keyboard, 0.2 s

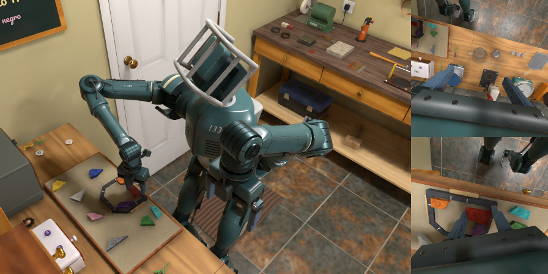R -230 1093 867, 0 100 0, 94 0 -33, 53. L 82 645 463, 0 100 0, 72 0 -70, 110. Base. Camera 1161, 3 68 73, 100 -4 0

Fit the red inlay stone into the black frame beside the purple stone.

R> f4 w1 q1 x4
